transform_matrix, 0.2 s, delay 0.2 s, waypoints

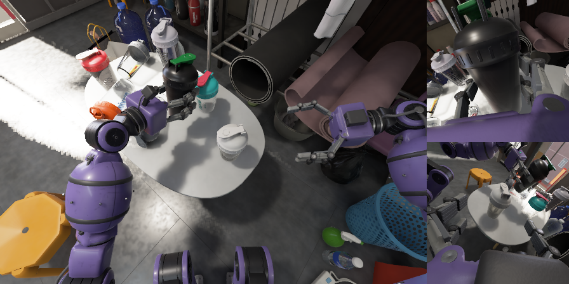R 494 -235 604, 8 95 -31, 98 -3 17, 127. L 654 67 614, 75 -60 -29, -64 -76 -9, 78. Camera 258 -4 1025, 47 -3 -88, -7 -100 0
right matrix: -0.153 0.985 0.080 0.494 0.320 -0.027 0.947 -0.235 0.935 0.170 -0.311 0.604; gripper: 0.127
left matrix: 0.168 -0.642 0.748 0.654 -0.252 -0.761 -0.598 0.067 0.953 -0.088 -0.289 0.614; gripper: 0.078

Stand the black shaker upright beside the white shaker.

right matrix: -0.150 0.985 0.079 0.494 0.330 -0.026 0.944 -0.235 0.932 0.168 -0.321 0.604; gripper: 0.128
left matrix: -0.019 -0.642 0.766 0.625 -0.078 -0.763 -0.641 0.028 0.997 -0.072 -0.036 0.568; gripper: 0.063
